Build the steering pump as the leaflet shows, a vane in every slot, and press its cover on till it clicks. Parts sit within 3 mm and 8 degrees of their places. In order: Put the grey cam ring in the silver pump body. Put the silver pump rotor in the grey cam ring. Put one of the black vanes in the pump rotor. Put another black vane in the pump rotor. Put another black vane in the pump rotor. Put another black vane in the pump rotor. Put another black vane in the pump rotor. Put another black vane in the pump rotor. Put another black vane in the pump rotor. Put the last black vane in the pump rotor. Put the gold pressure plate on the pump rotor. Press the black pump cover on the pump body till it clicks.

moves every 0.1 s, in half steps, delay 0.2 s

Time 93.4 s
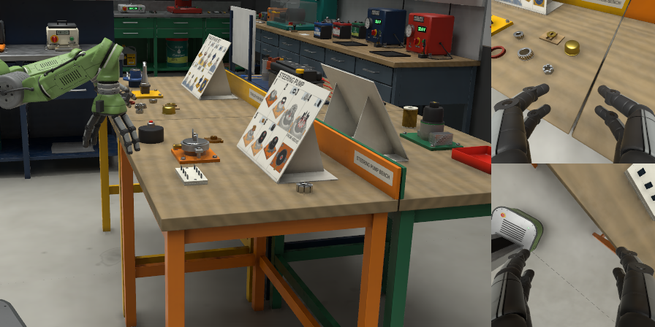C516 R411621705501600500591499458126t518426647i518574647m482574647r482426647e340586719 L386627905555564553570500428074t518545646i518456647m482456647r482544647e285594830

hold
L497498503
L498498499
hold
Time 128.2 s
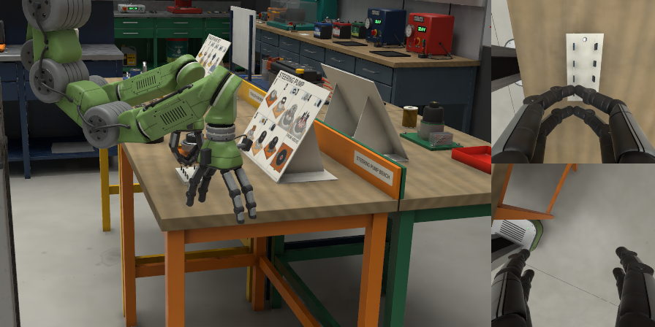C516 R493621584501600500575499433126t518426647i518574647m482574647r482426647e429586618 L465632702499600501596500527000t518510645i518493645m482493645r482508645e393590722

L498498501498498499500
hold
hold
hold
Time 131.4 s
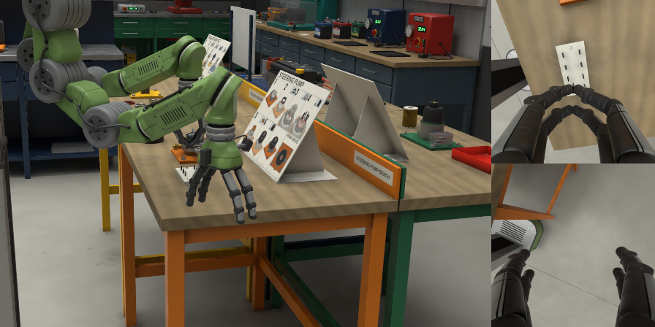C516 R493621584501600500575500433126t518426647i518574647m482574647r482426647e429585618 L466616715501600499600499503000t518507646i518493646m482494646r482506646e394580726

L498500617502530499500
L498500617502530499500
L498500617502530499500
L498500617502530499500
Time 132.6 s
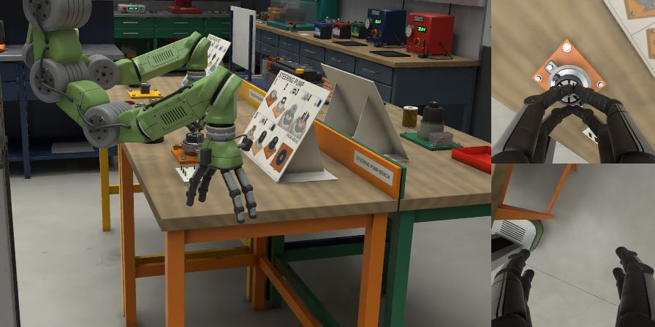C516 R493621584501600500575499433126t518426647i518574647m482574647r482426647e429586618 L466622772500600499587499452000t518507646i518493646m482494646r482506646e397576742

hold
hold
hold
L493500506
L490500509
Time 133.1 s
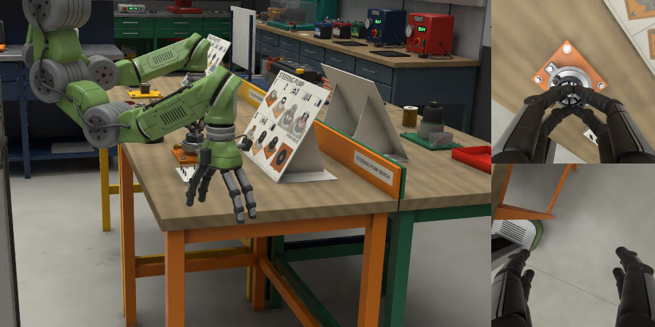C516 R493621584501600500575499433126t518426647i518574647m482574647r482426647e429586618 L466622772501600499588499452000t518507646i518493646m482494646r482506646e397576742

L490502507500498500500
L494506502
L496510501
L498510501
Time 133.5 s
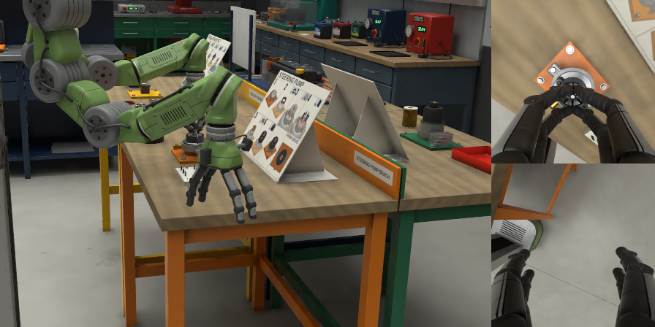C516 R493621584501600500575499433126t518426647i518574647m482574647r482426647e429586618 L465623773501600499588499453000t518507646i518493646m482494646r482506646e396576742

L498508501
hold
hold
hold
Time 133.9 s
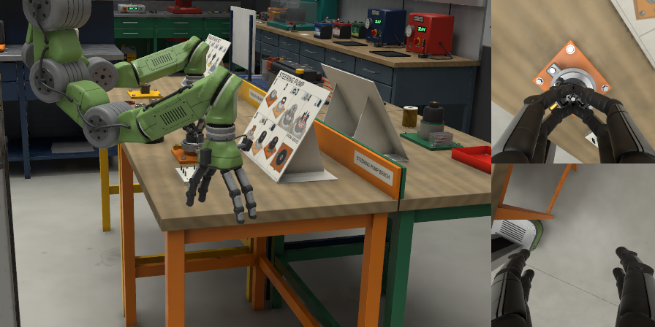C516 R493621584501600500575499433126t518426647i518574647m482574647r482426647e429586618 L465625773500600499588499453000t518507646i518493646m482494646r482506646e396577742

Lt500497499i500504499m500504499r500496499
L498498501t500499500i500501500m500501500r500499500
Lt500501500i500499500m500499500r500501500
Lt500502500i500498500m500498500r500502500
Lt500502499i500498499m500498499r500502499
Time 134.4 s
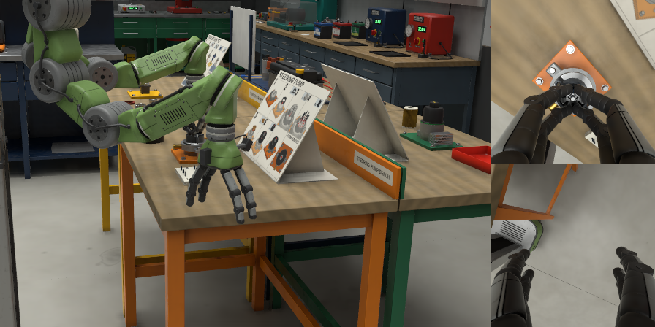C516 R493621584501600500575499433126t518426647i518574647m482574647r482426647e429586618 L465625773501600499588499453000t518508647i518492647m482493646r482506647e396577742

Lt500503500i500497500m500497500r500503500
Lt500503500i500497500r500504500
hold
Li500497500
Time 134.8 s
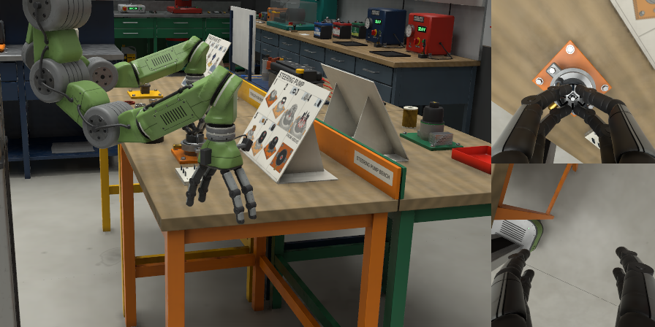C516 R493621584501600500575499433126t518426647i518574647m482574647r482426647e429586618 L465625773500600499588499453005t518511647i518490646m482490646r482509646e396577742

Lm500499500
L499490496500498500500r500502500
L500472485500494500500i500497501
L504464462500488500500i500499501r500501500
L507472429500480500500m500499500
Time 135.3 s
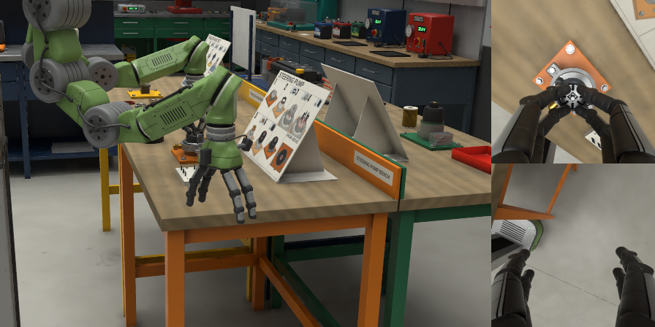C516 R493621584501600500575499433126t518426647i518574647m482574647r482426647e429586618 L465623772501600499588499453009t518512647i518488646m482489646r482512646e396576742

L510484404500474500500i500501500
L513492390500470500500
L514498388500470500500
L515498390498470501500
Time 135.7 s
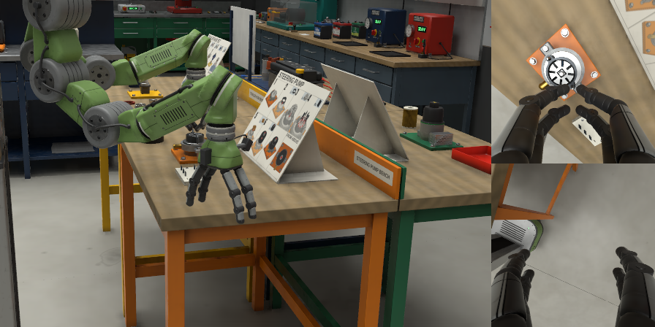C516 R493621584501600500575499433126t518426647i518574647m482574647r482426647e429586618 L467618757501600500594499467009t518512647i518487647m482488646r482512646e395576736

L516498389498470501500
L515498390498470501500
L515500390498470501500e518500470
L515502390498470501500e522498469
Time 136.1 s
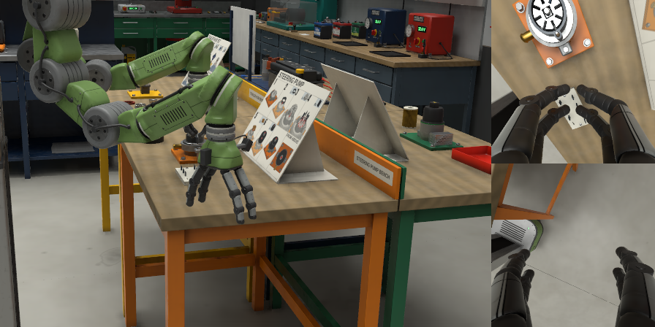C516 R493621584501600500575499433126t518426647i518574647m482574647r482426647e429586618 L471618734500600501599500488009t518512647i518487647m482488646r482512646e397578730

L514518396498470501500
L513542407498470499500
L510564426498470499500
L508582454498472499500
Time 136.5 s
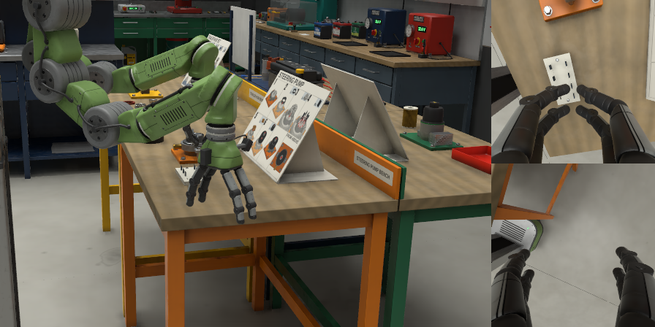C516 R493621584501600500575499433126t518426647i518574647m482574647r482426647e429586618 L474621711499600501599500510009t518512647i518487647m482488646r482512646e402580723

L505580480498478499500
L501566496499486498500
L498542501
L497518503
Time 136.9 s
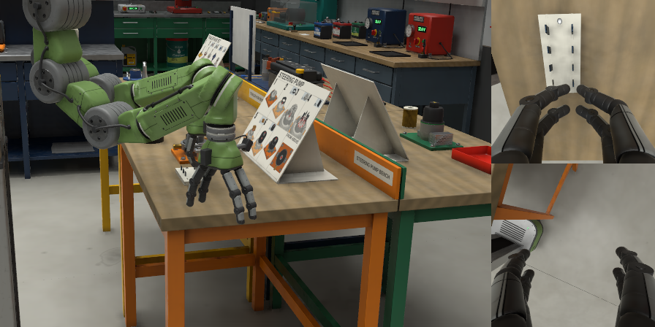C516 R493621584501600500575499433126t518426647i518574647m482574647r482426647e429586618 L476635702499600500596501526009t518512647i518487647m482488646r482512646e403587721

hold
L497500503
hold
hold
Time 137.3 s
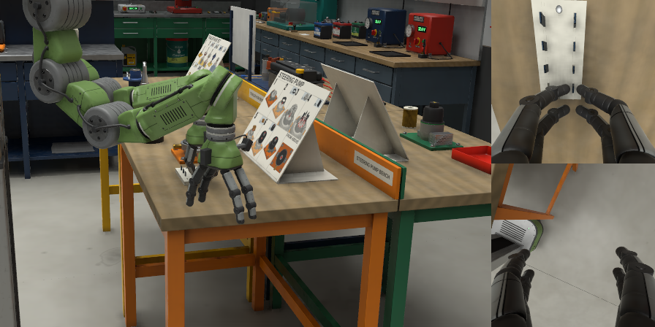C516 R493621584501600500575499433126t518426647i518574647m482574647r482426647e429586618 L476640702500600500596500529009t518512647i518487647m482488646r482512646e402589721

Lt500497500i500503500m500502500r500498500
Lt500495500i500505500m500504500r500496500
Lt500495500i500505500
Lt500495500i500505500m500504500r500496500
L498496501t500498500i500502500m500504500r500496500
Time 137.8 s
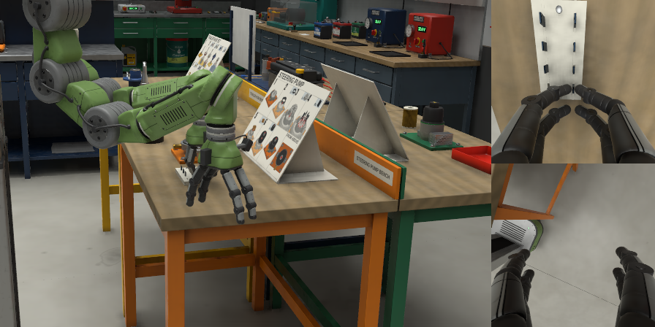C516 R493621584501600500575499433126t518426647i518574647m482574647r482426647e429586618 L476640702500600500596500529001t518508647i518491647m482491646r482509646e402589721

L499476502500502500500t500500499i500501499m500504500r500496500
L497450505500508500500t500496498i500506497m500503498r500497498
L492424515498518501500t500492496i500511495m500507496r500493496
L486414531500528500500t500493497i500510496
